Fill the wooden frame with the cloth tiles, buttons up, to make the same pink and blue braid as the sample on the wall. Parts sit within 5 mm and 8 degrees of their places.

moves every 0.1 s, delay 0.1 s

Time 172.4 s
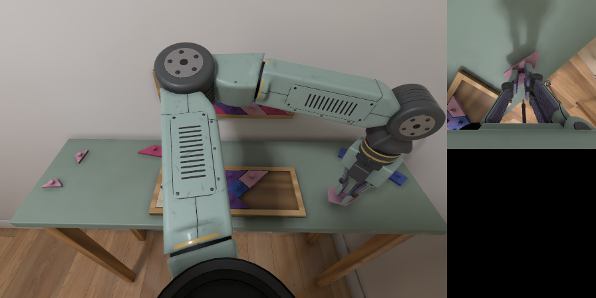C548 R574614318500600500562500422010e484548329

R453485500500512500500e452504487
R449491499500513501500
R448496499500514501500
R448499499500514501500
R449501500499514501500
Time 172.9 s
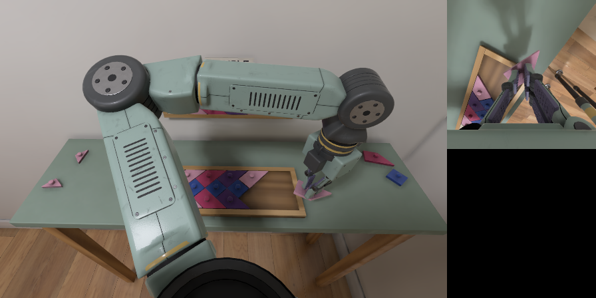C548 R549609317501600501543500410010e458552320

R448503500499515501500
R451505500500514501500
R456507500500512501500
R466509500500509501500
R477510500499506500500
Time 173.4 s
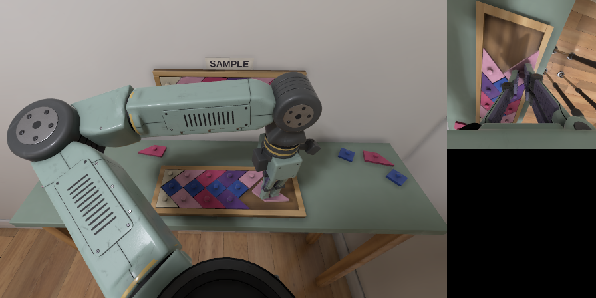C548 R525612317500600500522500402010e436562305

R487508500500503500500
R495504500
hold
hold
hold
R499509500
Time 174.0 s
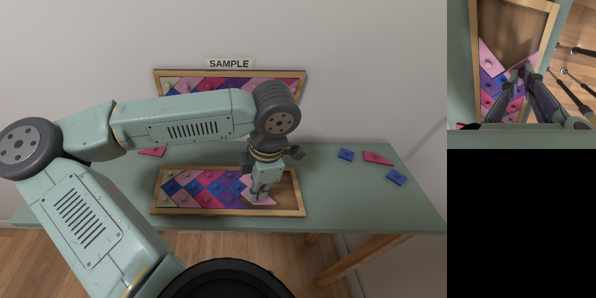C548 R522614317500600500519500402010e433564302

R498517500500501500500
R498517499e496513499
R499510499
R499505499
R499503499
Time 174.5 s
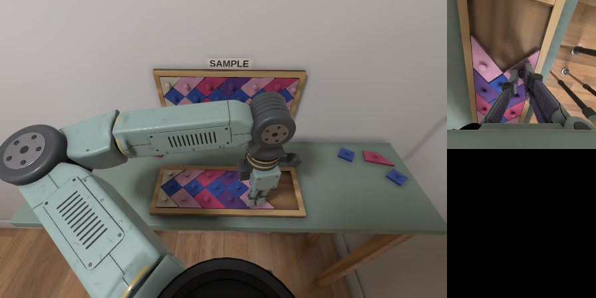C548 R521620317500600500518500402010e432568302

hold
hold
R500501500500500500515
hold
hold
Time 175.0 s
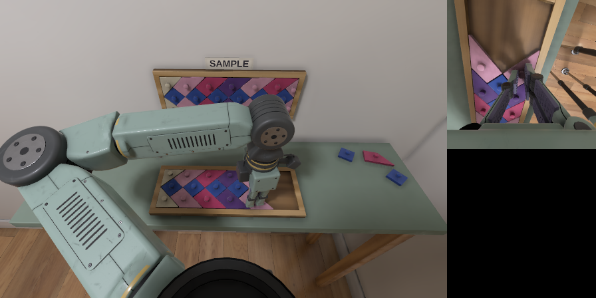C548 R521620317500600500518500402016e432569302

hold
R500500500
hold
R500499500
R500493500
R502486501
